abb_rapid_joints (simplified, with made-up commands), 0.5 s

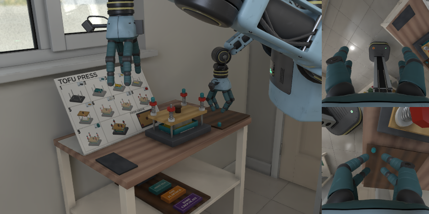R joints 46 124 -81 135 -93 53 -136, 223 -451 86, 0 0 -100, 86 -51 0, 25, tips 18 -21 131, 19 21 131, -19 20 131, -19 -20 131. L joints 118 24 -99 80 -65 97 -34, 495 86 347, 0 0 -100, 0 -100 0, 112, tips 19 66 131, 19 -66 131, -19 -66 131, -19 66 131. Torso joints 688. Base. Camera 335 778 489, 11 -95 -31, -99 -10 -3
T_ROB_R: MoveAbsJ [46.0,124.2,-81.1,134.6,-92.9,53.4,-136.1], v10, fine, tool0;
T_ROB_R: g_MoveTo 25.2;
T_ROB_R: Set_thumb [18.4,-20.7,131.1];
T_ROB_R: Set_index [18.6,20.6,131.2];
T_ROB_R: Set_middle [-18.6,20.4,131.2];
T_ROB_R: Set_ring [-18.6,-20.4,131.4];
T_ROB_L: MoveAbsJ [118.4,23.7,-99.0,79.8,-65.0,97.4,-34.4], v10, fine, tool0;
T_ROB_L: g_MoveTo 111.7;
T_ROB_L: Set_thumb [18.6,66.1,131.0];
T_ROB_L: Set_index [18.6,-66.1,131.0];
T_ROB_L: Set_middle [-18.6,-66.1,131.0];
T_ROB_L: Set_ring [-18.6,66.1,131.0];
Set_torso [688.2];
Set_base [0.0,0.0,0.0];

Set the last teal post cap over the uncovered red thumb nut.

T_ROB_R: MoveAbsJ [45.3,121.6,-86.4,132.8,-98.3,49.2,-134.3], v60, fine, tool0;
T_ROB_R: g_MoveTo 25.3;
T_ROB_R: Set_thumb [18.4,-21.2,131.7];
T_ROB_R: Set_index [18.6,20.9,131.6];
T_ROB_R: Set_middle [-18.6,19.8,130.7];
T_ROB_R: Set_ring [-18.6,-20.1,130.8];
T_ROB_L: MoveAbsJ [118.3,23.8,-99.0,80.0,-65.1,97.2,-34.3], v10, fine, tool0;
Set_torso [689.5];
